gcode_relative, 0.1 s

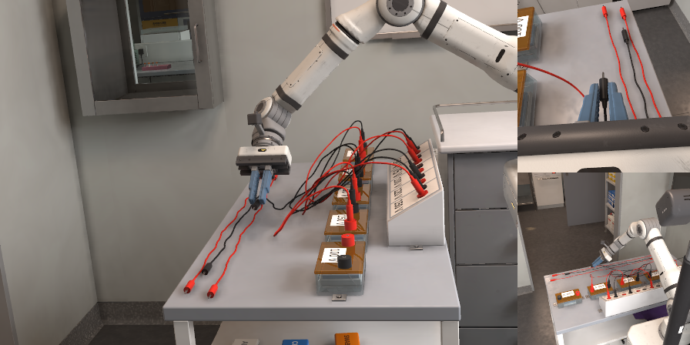R 694 214 94, 4 77 -63, 100 -6 -1, 11. Camera 351 1624 516, 22 -94 -25, -97 -21 -9

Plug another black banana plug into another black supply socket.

G91 G1 X-6.6 Y-9.7 Z16.4 A-2.3 B0.5 C3.5 S0.0
